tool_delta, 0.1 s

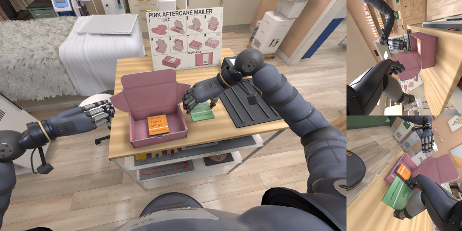R 104 422 341, -3 99 17, -98 1 -21, 80, tips 15 1 125, 21 96 126, 4 96 125, -12 95 122, -28 104 102. L -255 382 289, 12 45 89, -99 14 6, 78, tips 15 0 124, 21 -93 125, 4 -93 125, -13 -94 121, -28 -94 107. Base. Head -8 54. Camera 1410, 0 81 59, 100 0 0

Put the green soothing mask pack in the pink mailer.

R499555500499500500486t499516501i500492501m500496500r500497500 L500500500t500500500m500500500r500501500l499500500 B500500500
